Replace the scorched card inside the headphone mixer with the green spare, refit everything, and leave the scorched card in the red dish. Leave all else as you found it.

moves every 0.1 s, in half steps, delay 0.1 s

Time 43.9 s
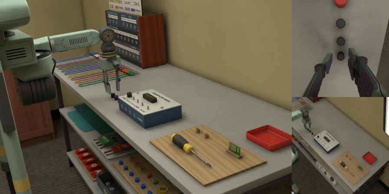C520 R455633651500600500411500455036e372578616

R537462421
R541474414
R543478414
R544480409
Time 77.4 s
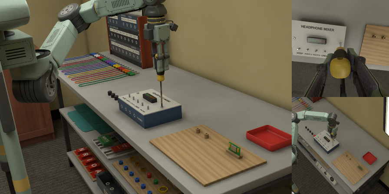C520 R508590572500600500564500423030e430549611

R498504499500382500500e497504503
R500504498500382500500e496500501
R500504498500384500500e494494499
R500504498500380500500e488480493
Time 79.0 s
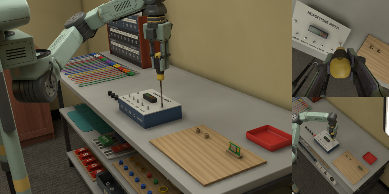C520 R508590572500600500574500432030e434557614

R500500500500614498500e500502500
R500500500500614500500e502504501
R500498498500614500500e500496498
R501500498500614500500e502500500
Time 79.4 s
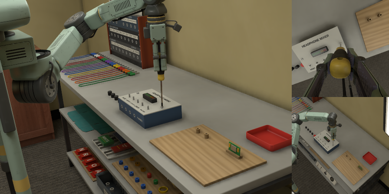C520 R509590572500600500485500401030e434557614

R500500498500614500500e500498500
R500500498500614500500e502504501
R500500498500614500500e500500500
R500500498500616500500e498496499
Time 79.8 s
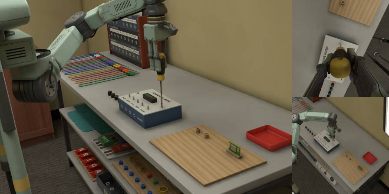C520 R508590571500600500416500446030e434557614

R498498499500616500500e498500500
R498498500498614500500e496498501
R498500500498616500500e500500500
R498500500500614500500e494498501
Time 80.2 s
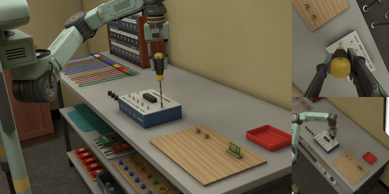C520 R508589571500600500402500519030e434557614

R498500500500608500500e502506501
R500504500500568500500
R500510500500524500500
hold
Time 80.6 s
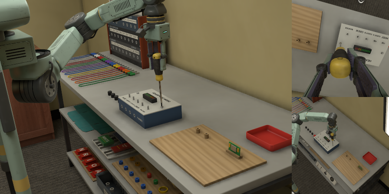C520 R508590571500600500438500579030e435559614

R500504500
hold
hold
R500504500500452500500
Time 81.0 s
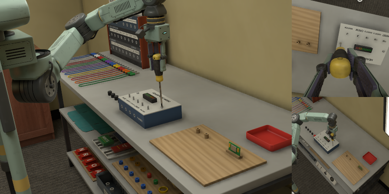C520 R508590571500600500439500579030e435559614

R502504500500402500500
R502504500500384500500
R502504500500384500500
R502504500500382500500e489474490
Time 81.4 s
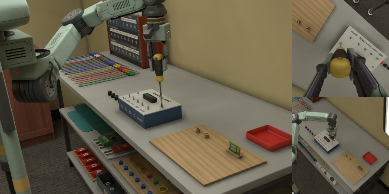C520 R508590571500600500403500524030e431550612

R502504501500382500500e495488495
R502504501500382500500e498496499
R502504501500382500500e500502502
R500504502500382500500e498500500
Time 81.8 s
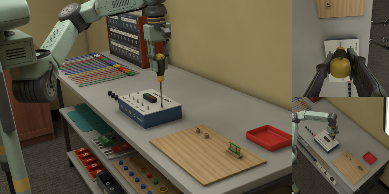C520 R508590571500600500419500442030e430549611

R500504502500382500500e499506502
R500504502500384500500e499506502
R500504502500382500500e498498500
R500504500500380500500e499502502
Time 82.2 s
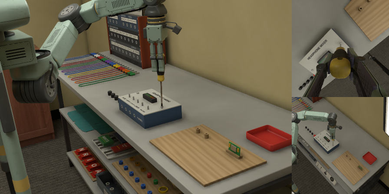C520 R508590572500600500492500400030e430549611

R500504500500382500500e499502502
R500504500500382500500e499504502
R498504500500380500500e497504503
R498504500500384500500e494496499
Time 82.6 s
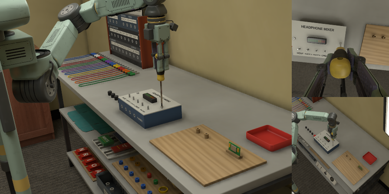C520 R508590572500600500571500430030e430549611

R500504500500382500500e498500500
R500504498500380500500e501508504
R500504498502380500500e499502502
R500504498500382500500
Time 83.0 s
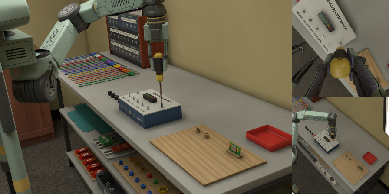C520 R508590572499600500600501510030e429549611

R500502500500392500500e486476491
R500498500500434500500e498498499
R500494500500490500500e508518506
R502494500500550500500e515532513
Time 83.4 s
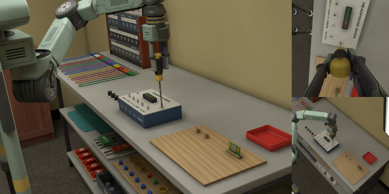C520 R508590572499600500577501564030e429548611

R502496500500594498500
R500500502500612500500e515532511
R500500502502616500500
R502500500500612500500e514524507
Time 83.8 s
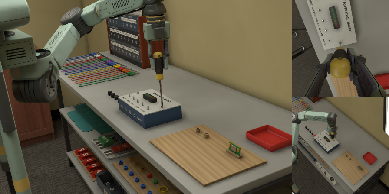C520 R508589572500600500600500501030e432555613

R502500500500616500500e509514504
R502500500500616500500e504506501
R502500500500616500500e502504500
R502500500500614500500e498496499
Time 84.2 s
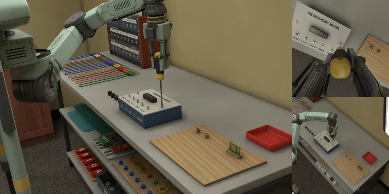C520 R508589572500600500566500425030e434557614

R502498500500614498500e502500500
R500498498500612498500e498498500
R500500498500616500500e504506501
R500500498500614500500e502500500
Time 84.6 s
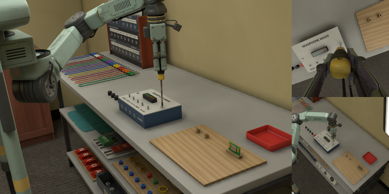C520 R508589572500600500486500401030e434557614

R501500498500616500500e502500500
R500500498500614500500e501496498
R500500498500616500500e498494499
R498500500500614500500e500500500
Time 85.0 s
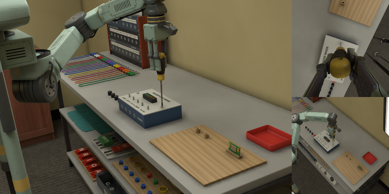C520 R509589571500600500416500446030e434557614

R498498500500612500500e498496499
R498500500500616500500e502506501
R498500500500614500500e500500500
R500500498500616500500e502504501
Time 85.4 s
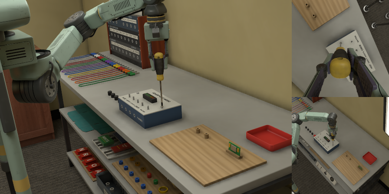C520 R508589571500600500404500528030e434557614

R498500499500608500500e498494499
R498504500500566500500
R500508500500518500500
R502506500500456500500e490480494
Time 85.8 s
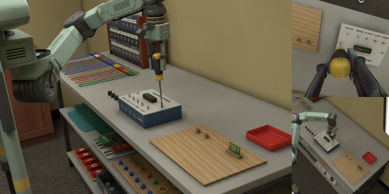C520 R508590571500600500438500578030e434557614

R502504500500408500500e486470491
R502504501500386500500
R502504501500382500500
R502504501500384500500e490482494
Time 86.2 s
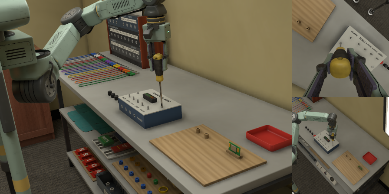C520 R508590571500600500403500524030e430549612

R502504500500384500500e500498500
R502504500500384500500e502502501
R502504501500384500500e500504502
R500504502500382500500e496498499
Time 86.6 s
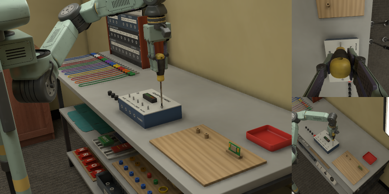C520 R508590571500600500413500451030e430549611

R500504502500382500500e498502500
R500504502500384500500e501506504
R500504500500382500500e499502502
R500504500500380500500e499504502
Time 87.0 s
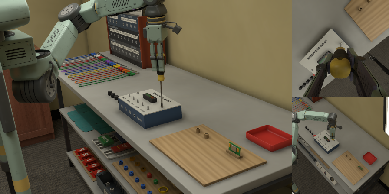C520 R508590572500600500492500400030e430549611

R500504500500382500500e496498499
R500504500500382500500e498500500
R498504500500382500500e499508504
R498504500500382500500e497502503
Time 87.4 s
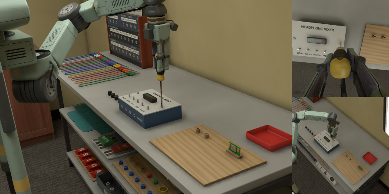C520 R508590572500600500571500430030e430549611

R500504500500382500500e499504502
R500504498500382500500e501506504
R500504498502382500500e499502502
R500504498502384500500
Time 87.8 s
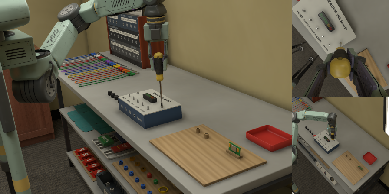C520 R508590572499600500600501499030e430549612

R500504500500392500500
R500504500500430498500
hold
R502504500502496500500
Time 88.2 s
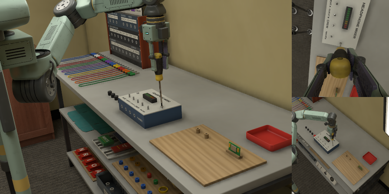C520 R507590572500600500575500566030e426543609

hold
hold
R500498502500506498500
R500494502500518500500e503512505
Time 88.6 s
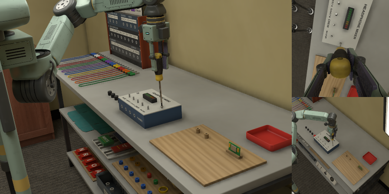C520 R508590572500600500575500566030e427543609

R502494500500554500500
R502496500502594500500
R502500501500612500500
R502500501500616500500
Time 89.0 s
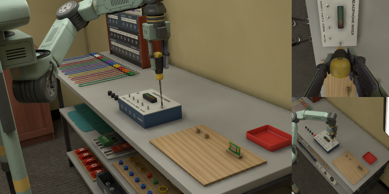C520 R508589572500600500598500522030e430550612

R502500500500612500500e524550515
R500500500500612500500e512526507
R502500500500614500500e507514504
R502500500500614500500e500504502
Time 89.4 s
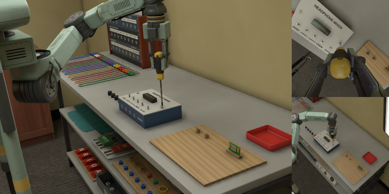C520 R508589572500600500580500440030e434557614

R501500498500614500500e502502500
R502500500500614500500e498496499
R502498500498616500500e500494498
R500498498498614500500e500500500
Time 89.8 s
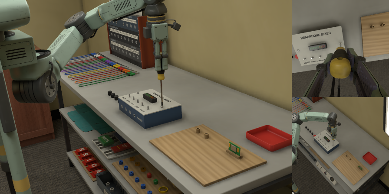C520 R509589572500600500507500400030e434557614

R500500498500612498500e500504502
R500502498500616498500e502504501
R500500498500616500500e498494499
R500500498500616500500e502502500
